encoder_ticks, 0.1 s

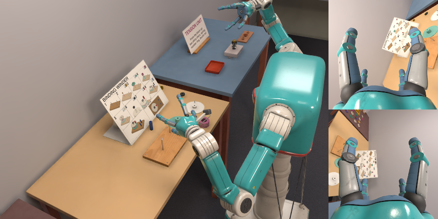R joints 57 78 9 131 -77 55 -83, 339 -186 526, 56 82 -12, 80 -50 34, 126, tips 0 -73 123, 72 0 123, 0 72 123, -72 0 123. L joints 14 53 50 120 -74 78 -118, 379 417 396, 74 -67 -9, -67 -70 -25, 126, tips 0 73 123, 73 0 123, 0 -73 123, -73 0 123. Torso joints 444. Base. Camera -21 1321 1216, 35 -70 -62, -92 -39 -7
2696,2932,2151,3540,1174,2679,1100,126,0,-73,123,72,0,123,0,72,123,-72,0,123,2209,2652,2617,3410,1207,2936,708,126,0,73,123,73,0,123,0,-73,123,-73,0,123,444,0,0,2048

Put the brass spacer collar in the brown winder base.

2696,2933,2152,3540,1175,2679,1100,126,0,-73,123,72,0,123,0,72,123,-72,0,123,2208,2652,2620,3412,1208,2937,708,126,0,73,123,73,0,123,0,-73,123,-73,0,123,444,-5,-4,2121
